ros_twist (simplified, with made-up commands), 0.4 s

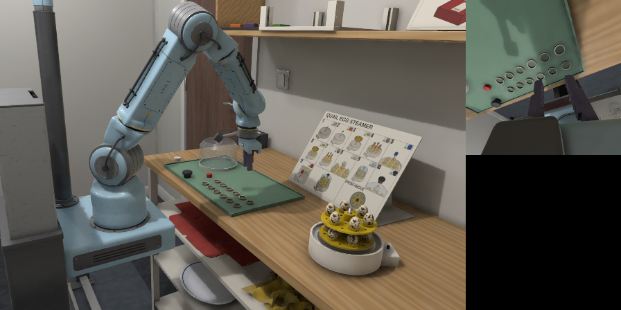R 461 -41 132, 0 0 -100, -28 -96 0, 32. Base. Camera -208 -975 514, 53 80 -30, 84 -54 4

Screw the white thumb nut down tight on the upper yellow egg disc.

twist: {linear: {x: -0.012, y: 0.230, z: -0.031}, angular: {x: -0.01, y: 0.00, z: 0.23}}
gripper: {position: 0.037}
cmd_vel: {linear: {x: 0.000, y: 0.000}, angular: {z: 0.000}}
